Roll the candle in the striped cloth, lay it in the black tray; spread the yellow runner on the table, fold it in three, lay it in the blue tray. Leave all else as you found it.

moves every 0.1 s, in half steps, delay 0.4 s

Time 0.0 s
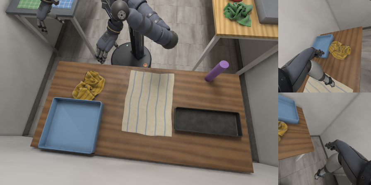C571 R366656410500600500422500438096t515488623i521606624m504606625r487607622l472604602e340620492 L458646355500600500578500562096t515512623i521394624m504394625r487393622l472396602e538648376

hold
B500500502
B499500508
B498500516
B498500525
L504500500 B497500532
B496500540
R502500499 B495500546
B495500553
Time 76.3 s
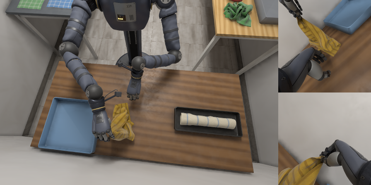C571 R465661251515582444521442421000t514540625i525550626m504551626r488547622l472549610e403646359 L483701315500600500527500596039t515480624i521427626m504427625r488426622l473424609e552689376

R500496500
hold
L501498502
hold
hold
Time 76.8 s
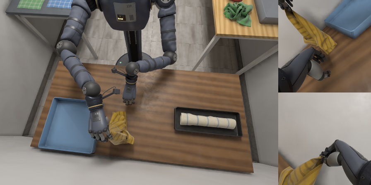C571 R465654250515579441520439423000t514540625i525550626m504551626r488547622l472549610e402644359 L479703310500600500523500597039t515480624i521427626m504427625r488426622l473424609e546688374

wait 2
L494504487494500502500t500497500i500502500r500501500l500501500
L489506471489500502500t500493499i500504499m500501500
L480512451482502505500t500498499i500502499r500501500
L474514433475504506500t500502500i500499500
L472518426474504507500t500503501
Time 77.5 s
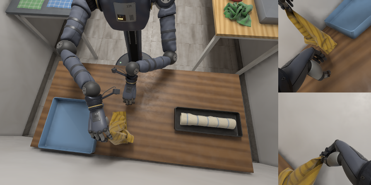C571 R464654250515579441520439423000t514540625i525550626m504551626r488547622l472549610e402644359 L479703309499600498523503597038t515479624i521427626m504427625r488426622l473424609e546688375

L472518423471502507500
L475522431474502507500
L480528442478502507500
L486532459486502504500
L493536478494500502500
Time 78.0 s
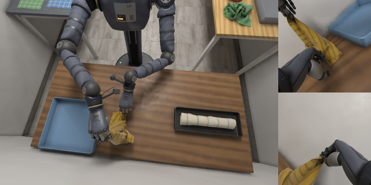C571 R464654250515579441520439423000t514540625i525550626m504551626r488547622l472549610e402644359 L472707291494597477525523594036t515479625i521428625m504428625r488427622l473425609e541688374

L498526489
R501498502 L501516497
R498492501e502502499 L502508499
R494484499497500499500 Lt500501500
R488474496496500498500 Lt500502500
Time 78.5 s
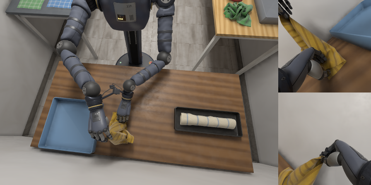C571 R464654250515579441520439423000t514540625i525550626m504551626r488547622l472549610e402644359 L468715281491594468525534591036t515478625i521428625m504428625r488427622l473425609e537689374

R482462495494500499500
R482456495494500499500
R483460496493500497500 Lt500502500
R488470496 Lt500503500
R491480496497500499500
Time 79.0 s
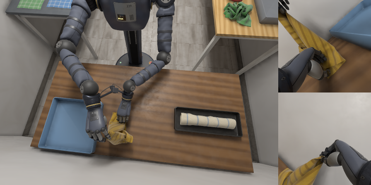C571 R462648250516577439520437425000t514540625i525550626m504551626r488547622l472549610e401643359 L468715281491594467525534591035t515478624i521428625m504428625r488427622l473425609e537689374

R495490496
Lt500503501
hold
hold
hold
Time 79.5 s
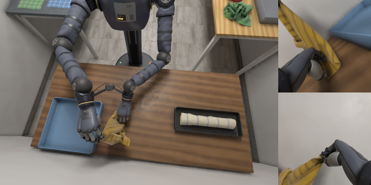C571 R459641249517575436519434427000t514540625i525550626m504551626r488547622l472549610e399640360 L468715281491594467525534591035t515478624i521428625m504428625r488427622l473425609e537689374

Lt500504501
R499502498
hold
hold
hold
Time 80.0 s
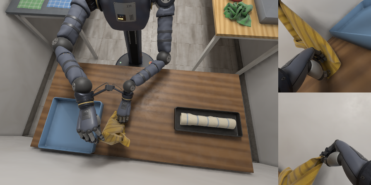C571 R459641249517575436519434427000t514540625i525550626m504551626r488547622l472549610e399640360 L468715281491594467525534591035t515478624i521428625m504428625r488427622l473425609e537689374

hold
L502508499506498498500
L502510496512496497500t500505500
L501512494520494494500
L500514493526492493500
L502514492531490492500
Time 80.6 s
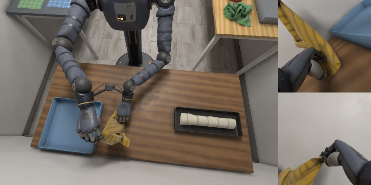C571 R459641249517575436519434427000t514540625i525550626m504551626r488547622l472549610e399640360 L468715281491595469525533591035t515478625i521428625m504428625r488427622l473425609e536689374

L503514493531490492500
L503514498526492496500t500505501
R502500499 L503512501518494495500t500500501i500504500m500504500r500504500l500503500e483474485
L502510499t500497500i500505500r500505500l500504500e495482489
L502510496t500496500m500504500r500505500l500504500e500488493
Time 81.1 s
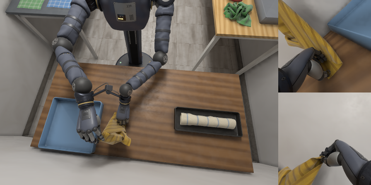C571 R459641249517575436519434427000t514540625i525550626m504550626r488547622l472549610e399640360 L468716280498600491519509598036t515478624i521428625m504428625r488427622l473425609e528681368

L502510496t500495500i500505500m500504500r500505500l500504500e502492496
L502510496t500495500i500505500m500504500r500505500l500505500e502492496
L502510496t500495500i500505500m500504500r500505500l500505500e501494497
L502510496t501495500i500506500m500504500r500505500l500505500
L502510496t501495500i500506500m500504500r500505500l500505500
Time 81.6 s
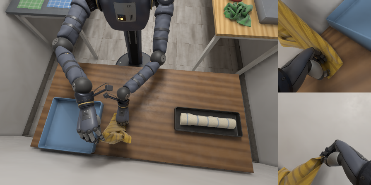C571 R459641249517575436519434427000t514540625i525550626m504550626r488547622l472549610e399640360 L468717279500600498517502599028t515475624i521432625m504433625r488433622l473430609e526675365

L501510497t500495500i500506500m500504500r500505500l500505500
L501510497t500495500i500507499m500504500r500505500l500505500
L501510497t500495500i500507499m500504500r500505500l500506500e500492496
L501510497t500495500i500506500m500505500r500505500l500506500e503488493
L503510498t500495500i500505500m500505500r500505500l500506500e501490494
